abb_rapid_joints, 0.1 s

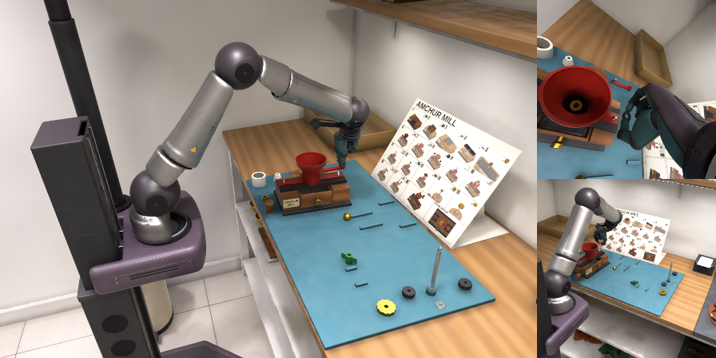R joints 1 40 7 79 38 53 -90, 609 150 136, 0 0 -100, 29 96 0, 8, tips 18 31 107, 18 62 108, 6 45 64, -10 42 57, -22 41 52. Torso joints 688. Base. Camera 113 -862 748, 22 83 -51, 96 -28 -5
MoveAbsJ [0.9,39.7,7.4,79.4,37.8,52.7,-89.9], vmax, fine, tool0;
g_MoveTo 7.7;
Set_thumb [17.8,30.8,106.5];
Set_index [18.1,61.9,107.8];
Set_middle [6.3,44.9,64.0];
Set_ring [-10.4,42.1,57.5];
Set_little [-21.7,41.3,52.0];
Set_torso [687.9];
Set_base [0.0,0.0,0.0];

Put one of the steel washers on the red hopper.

MoveAbsJ [0.8,40.6,8.0,80.1,38.1,51.3,-90.9], vmax, fine, tool0;
g_MoveTo 0.0;
Set_thumb [18.3,34.2,104.6];
Set_index [19.0,56.6,105.5];
Set_middle [6.3,44.9,63.9];
Set_ring [-10.6,42.3,57.2];
Set_little [-21.1,40.4,52.7];
Set_base [0.0,0.1,0.0];
